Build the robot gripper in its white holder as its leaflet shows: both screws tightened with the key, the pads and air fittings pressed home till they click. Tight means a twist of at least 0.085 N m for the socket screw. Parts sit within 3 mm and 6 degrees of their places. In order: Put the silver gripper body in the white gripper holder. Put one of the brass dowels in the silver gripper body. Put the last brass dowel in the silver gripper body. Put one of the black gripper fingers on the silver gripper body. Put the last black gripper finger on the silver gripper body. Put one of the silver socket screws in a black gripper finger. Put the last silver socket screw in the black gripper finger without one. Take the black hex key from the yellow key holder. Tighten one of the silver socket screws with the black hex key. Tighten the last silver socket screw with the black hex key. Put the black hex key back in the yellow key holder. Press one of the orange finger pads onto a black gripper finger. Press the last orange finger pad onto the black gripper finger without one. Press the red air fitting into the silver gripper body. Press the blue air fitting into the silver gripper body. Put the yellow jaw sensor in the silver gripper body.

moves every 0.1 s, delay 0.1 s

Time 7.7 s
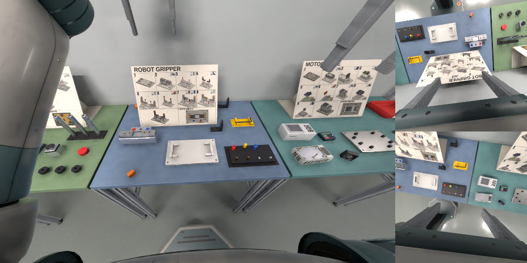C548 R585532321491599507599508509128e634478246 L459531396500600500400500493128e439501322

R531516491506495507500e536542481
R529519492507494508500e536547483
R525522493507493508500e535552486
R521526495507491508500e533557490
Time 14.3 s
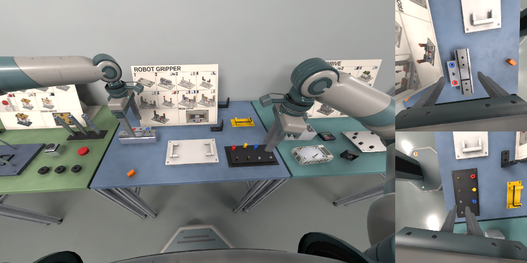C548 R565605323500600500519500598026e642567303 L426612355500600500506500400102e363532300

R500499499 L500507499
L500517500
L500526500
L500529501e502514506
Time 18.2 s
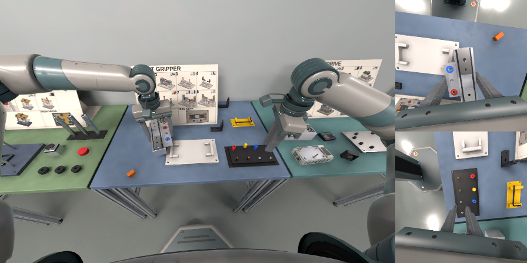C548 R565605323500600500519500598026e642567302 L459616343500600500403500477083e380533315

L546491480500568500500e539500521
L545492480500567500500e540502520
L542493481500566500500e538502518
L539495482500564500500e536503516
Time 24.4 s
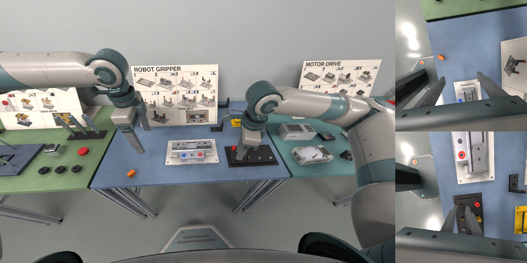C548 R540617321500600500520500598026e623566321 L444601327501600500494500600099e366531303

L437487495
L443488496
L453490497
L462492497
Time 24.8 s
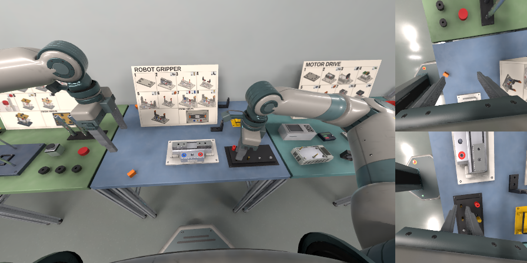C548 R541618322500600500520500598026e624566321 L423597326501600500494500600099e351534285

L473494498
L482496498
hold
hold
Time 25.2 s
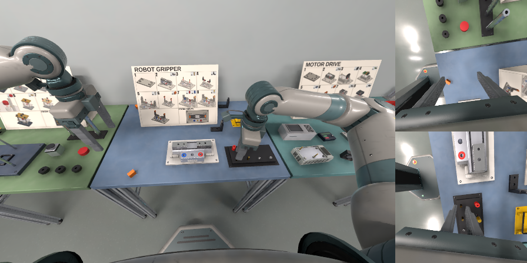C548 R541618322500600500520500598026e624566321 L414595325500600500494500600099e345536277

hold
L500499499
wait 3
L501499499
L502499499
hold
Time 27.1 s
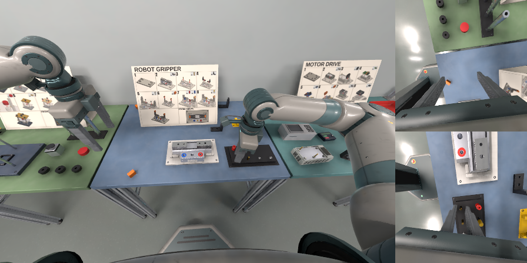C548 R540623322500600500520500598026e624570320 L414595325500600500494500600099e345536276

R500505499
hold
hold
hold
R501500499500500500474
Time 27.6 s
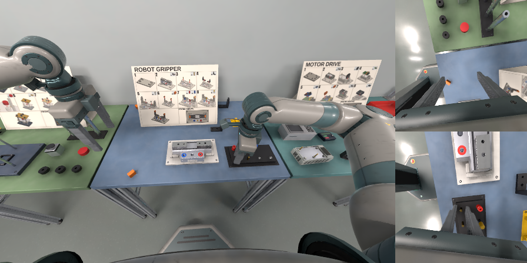C548 R540625322500600500520500598026e624572320 L414595325500600500494500600099e345536276

hold
hold
hold
hold
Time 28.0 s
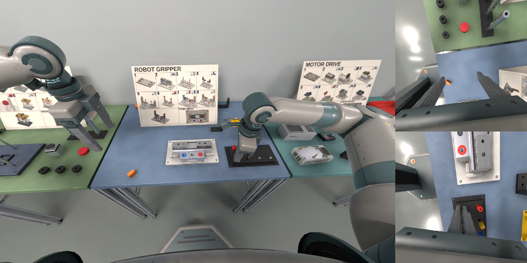C548 R540625322500600500520500598006e624572320 L414595325500600500494500600099e345536276

R500499499
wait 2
R500488499
R498476499
R485462502e485464517
R469456505e468457528
R450460510e449461537 Le500498500
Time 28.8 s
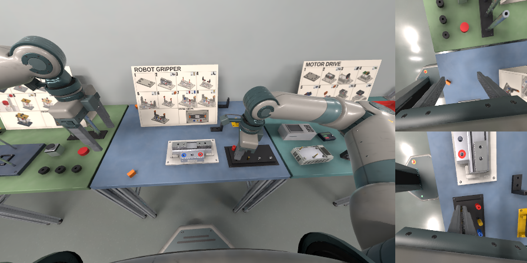C548 R539619322500600500520500598006e622567322 L414595325500600500494500600099e345536276

R436469511e436466539
R427478513e429467536
R424485513e426474532
R424488514e425483525
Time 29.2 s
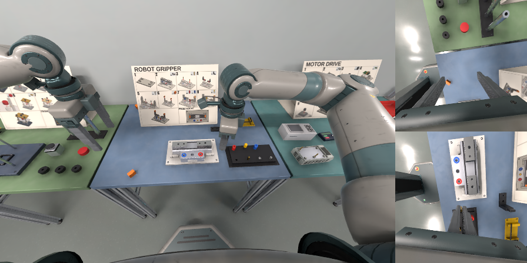C548 R520607325501600499520500598006e603553334 L414594325500600500494500600099e345535276

R425488514e426489521
R429492513
R435494512
R447503509
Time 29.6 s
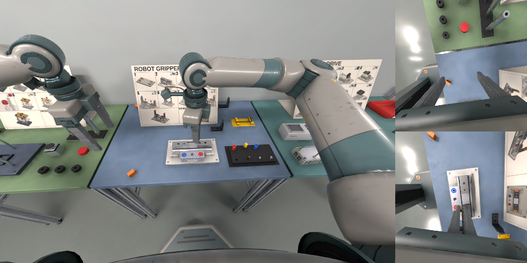C548 R494604330501600499520501598006e577548342 L414595325500600500494500600099e345535276

R460510507
R476513504
R489514502
hold
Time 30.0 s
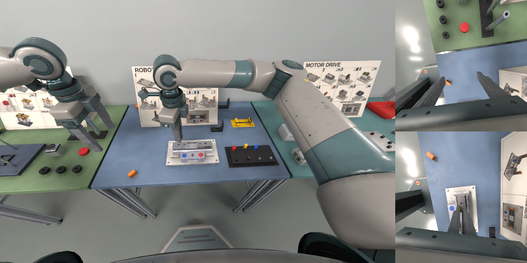C548 R479607333501600499520500598006e562549343 L414595325500600500494500600099e346535276

hold
hold
R501500499
hold
hold
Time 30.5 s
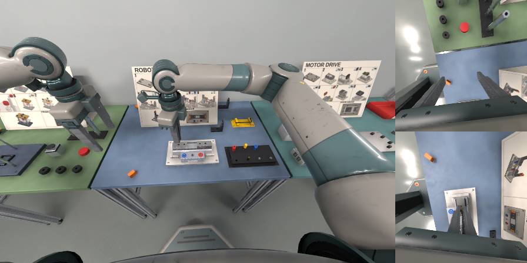C548 R478609333500600500520500598006e561551343 L414595325500600500494500600099e346535276

hold
hold
R502499499
R503499499
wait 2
R501499499
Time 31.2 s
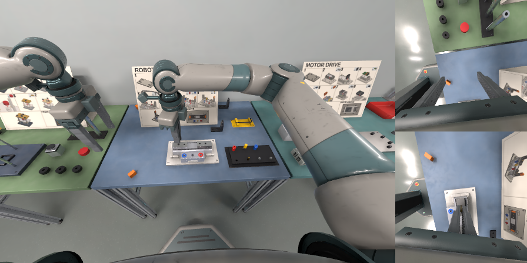C548 R478609333500600500520500598006e562551343 L414595325500600500494500600099e346535276

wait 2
R501501499
R501503499
R501504499
R501504499
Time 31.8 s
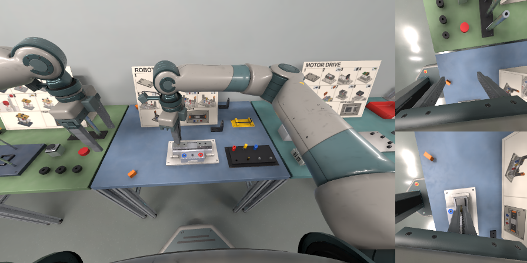C548 R478610333500600500520500598006e562551343 L414595325500600500494500600099e345535276

R501504499
R501503499
R501503499
R501502499
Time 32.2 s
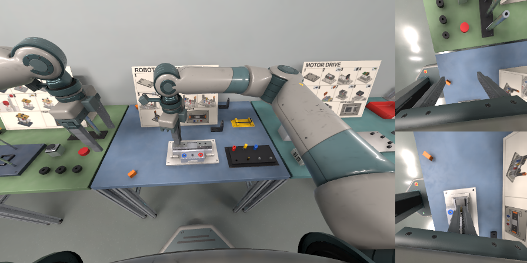C548 R478611333500600500520500598006e562553343 L414595325500600500494500600099e346535276

hold
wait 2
R501502499
R501505499
R501507499
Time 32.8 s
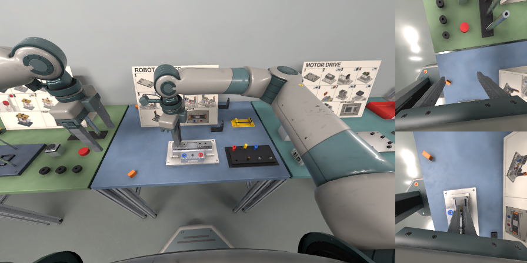C548 R478612333500600500520500598006e562553343 L414595325500600500494500600099e346535276

R501507499
hold
R501502499
hold
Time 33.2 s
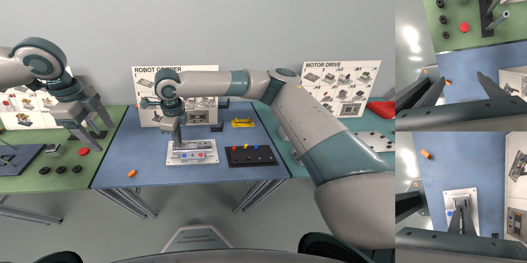C548 R478615333500600500520500598006e562555343 L414595325500600500494500600099e346535276

hold
R501501499500500500515
R501501499500500500513
hold
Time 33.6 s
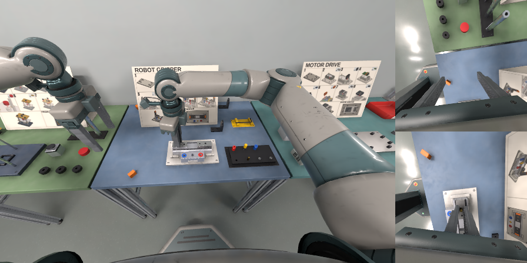C548 R478615333500600500520500598021e562555343 L414595325500600500494500600099e346535276

R501499499
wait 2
R501488499
R505479499
R520473497
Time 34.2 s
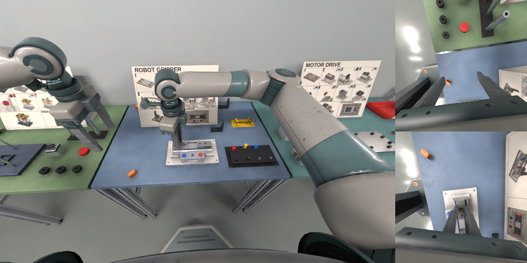C548 R478615333500600500520500598019e562555343 L414595325500600500494500600099e345535276

R540477493500500500503
R559487490
R570496489
R574503488e572503484
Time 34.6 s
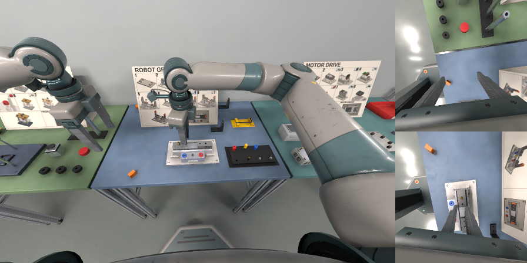C548 R488607332500600500520500598022e572550343 L414595325500600500494500600099e346535276

R575506488
R575507487
R575507487499500500503
R575508487
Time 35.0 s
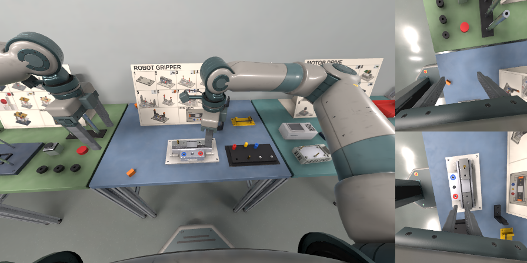C548 R513606328499600500520500598022e597549336 L414593325500600500494500600099e345534276

R574509487
R568509488
R561511489e556506456
R549512492
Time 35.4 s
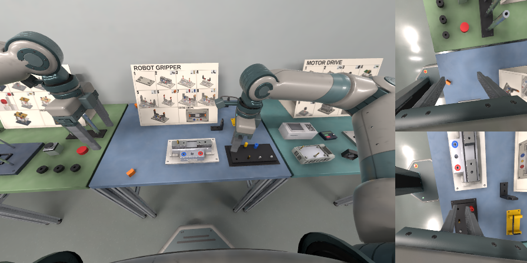C548 R537609325499600500520500598025e622553323 L414593325500600500494500600099e345534276

R538514493
R525514495500500499500
R514512497
R506507499
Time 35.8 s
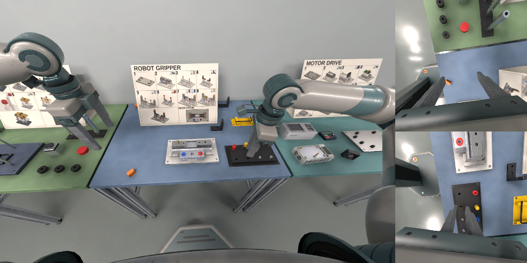C548 R551614323499600500520501598025e635556311 L414593325500600500494500600099e345535276

R502503499
hold
hold
hold
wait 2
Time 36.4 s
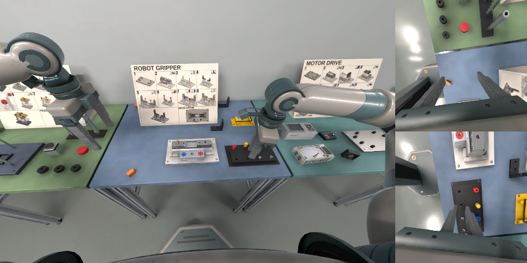C548 R553616323500600500520500598025e637557310 L414593325500600500494500600099e345535276

R499499499
hold
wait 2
R500507499
R500513499
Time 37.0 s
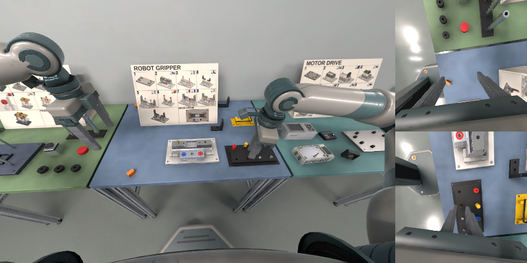C548 R553616323500600500520500598025e636557310 L414593325500600500494500600099e345535276

R500519499
R501518499
R501515499
R500510499
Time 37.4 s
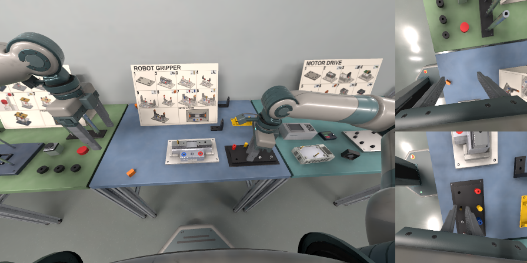C548 R553622322500600500520501598025e636560310 L414593325500600500494500600099e345535276

R500505499
hold
hold
R500499499500500500474
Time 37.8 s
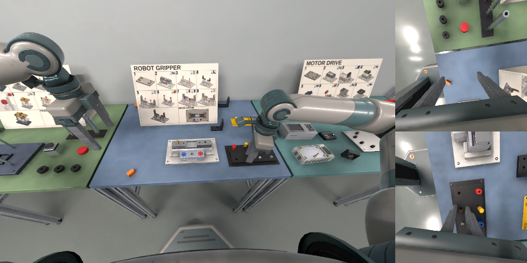C548 R553624322500600500520500598025e637561310 L414593325500600500494500600099e345535276

hold
hold
hold
hold
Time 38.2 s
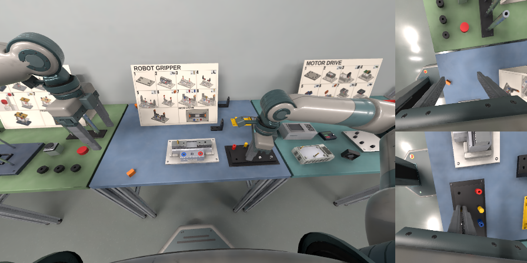C548 R553624322500600500520500598006e637561310 L414593325500600500494500600099e345535276

hold
R500489499
R497479500
R483468504
R467464509
R449466514
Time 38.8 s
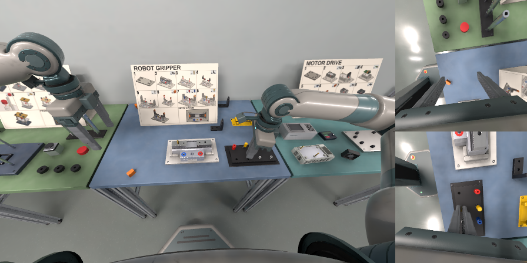C548 R551619323499600500520500598006e635559311 L414593325500600500494500600099e345535276

R438471517
R433475518e434482546
R432478517 Le500501501
R436481516
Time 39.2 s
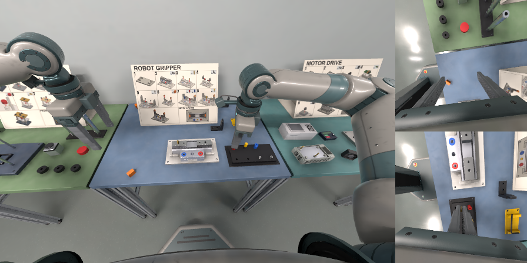C548 R533608328500600499520501598006e616552327 L414593325500600500494500600099e345534276

R442485515
R453496512
R464504510
R479510506
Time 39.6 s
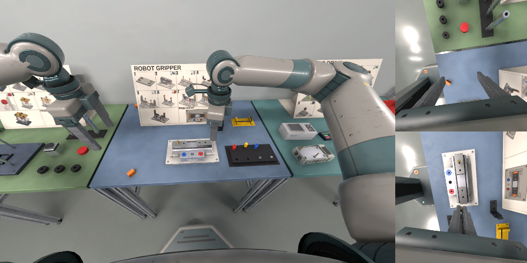C548 R512604333501600499520501598006e596547337 L414594325500600500494500600099e346535276

R490512502
hold
R500504499
hold
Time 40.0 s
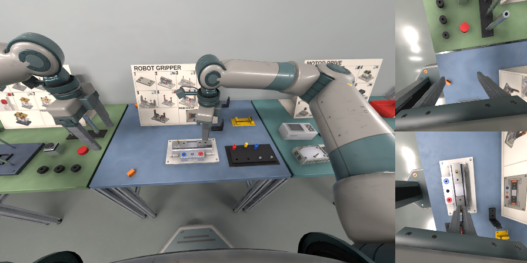C548 R507607335500600499520501598006e591550339 L414593325500600500494500600099e345535276

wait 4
R502499499
hold
R502499499
R502499499
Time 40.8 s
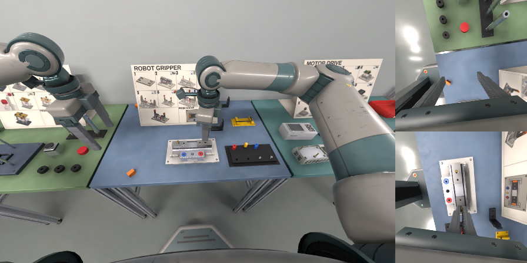C548 R507607335500600500520500598006e591550339 L414593325500600500494500600099e345535276

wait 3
R501501499
R501503499
R501504498
R501504499
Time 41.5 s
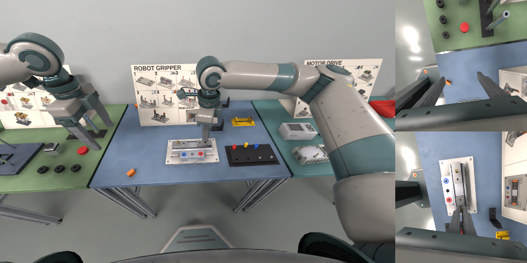C548 R507608335500600500520500598006e591550338 L414593325500600500494500600099e345535276

R501503499
R501503499
R501503499
R501503499
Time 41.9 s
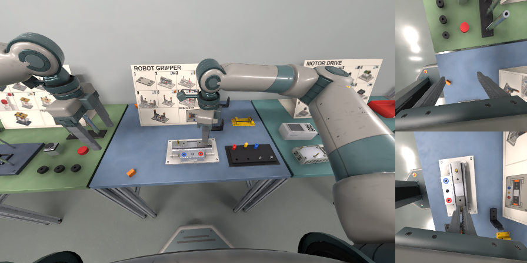C548 R507609335500600500520500598006e591551338 L414593325500600500494500600099e345535276

hold
hold
hold
R501502499
R501505499
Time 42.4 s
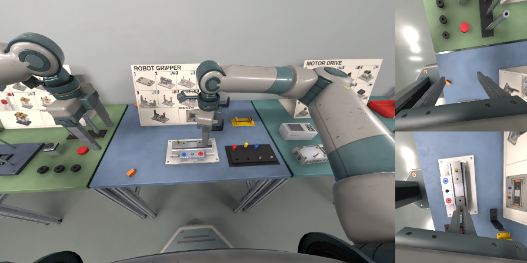C548 R507610335500600500520500598006e591552338 L414593325500600500494500600099e345535276

R501507499
R501507499
hold
R501502499
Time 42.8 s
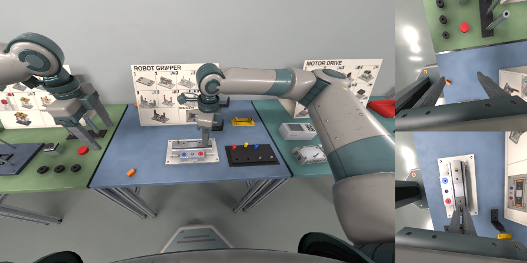C548 R507612335500600499520501598006e591553338 L414593325500600500494500600099e345535276

R501500499501500500500
hold
hold
hold
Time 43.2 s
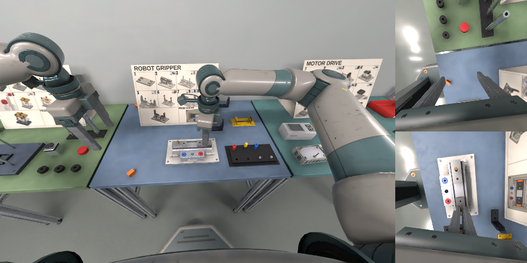C548 R507613335500600500520500598006e591553339 L414593325500600500494500600099e345535276

R501500499500500500515
R501500499500500500513
hold
hold
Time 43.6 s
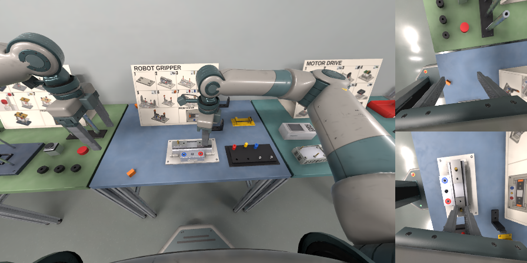C548 R507613335500600500520500598019e591554338 L414593325500600500494500600099e345535276

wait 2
R501489499
R502480500500501500503
R505475505500504500500
R509479511500510500504
R515486520500521500500
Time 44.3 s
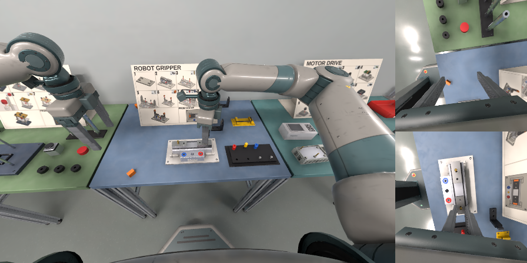C548 R507608335500600500521500598022e591550338 L414593325500600500494500600099e345535276

R519493526500532500506
R522498530500545500500
R522501531500554500507
R522502531501561500500
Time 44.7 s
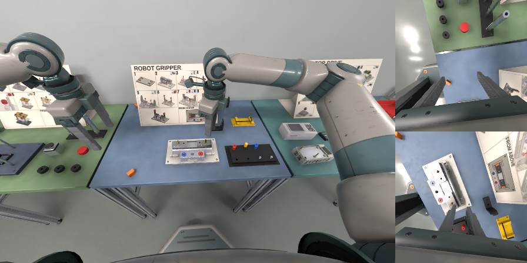C548 R512605344500600500551500586031e596548337 L414593325500600500494500600099e345535276

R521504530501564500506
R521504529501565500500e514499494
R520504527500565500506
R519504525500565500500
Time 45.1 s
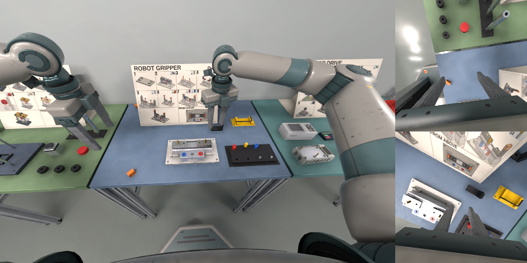C548 R519606354500600500595500530044e601549335 L414593325500600500494500600099e345535276

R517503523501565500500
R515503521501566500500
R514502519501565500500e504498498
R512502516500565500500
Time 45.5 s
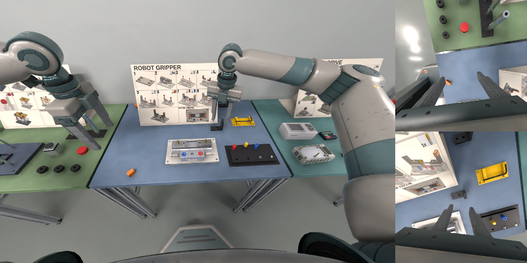C548 R525607363500600500589500455050e604548333 L414593325500600500494500600099e345535276

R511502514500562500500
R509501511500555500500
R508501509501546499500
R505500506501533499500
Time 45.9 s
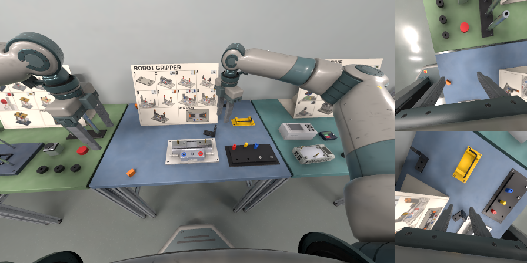C548 R529608368500600499536499407050e605548333 L414593325500600500494500600099e345535276

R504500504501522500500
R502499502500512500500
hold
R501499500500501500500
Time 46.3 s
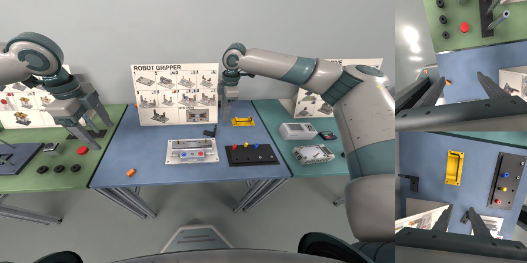C548 R530609370500600500505500400050e606548333 L414593325500600500494500600099e345535276

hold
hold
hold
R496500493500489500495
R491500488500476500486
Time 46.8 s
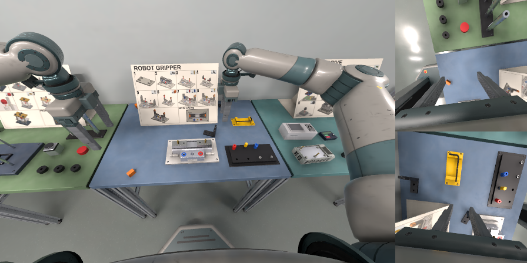C548 R530609370500600500504500400050e606548333 L414593325500600500494500600099e345535276

R484499480500457500500e494500503
R481499477500444501496e491498504
R481499476500435501500
R483499478500434500500
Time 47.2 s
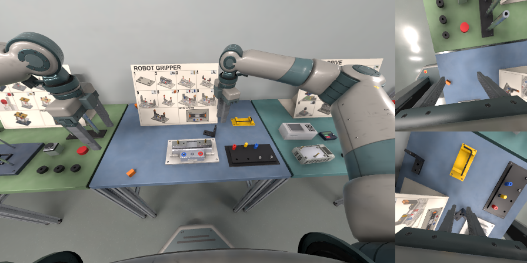C548 R526609365500600500543500410032e604548333 L414593325500600500494500600099e345535276

R487499483500443500500
R491499487500455500500
R495499493499473500500
hold
